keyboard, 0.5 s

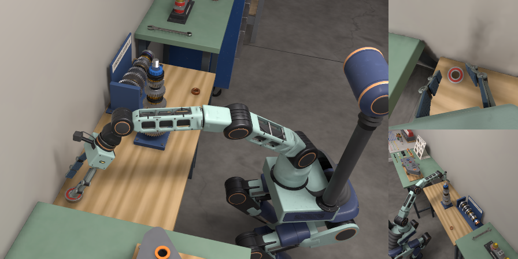R -290 1068 861, -55 81 -20, -35 0 94, 74. Base. Camera 1136, 6 68 73, 100 -9 0

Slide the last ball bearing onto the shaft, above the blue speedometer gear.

> a1 f23
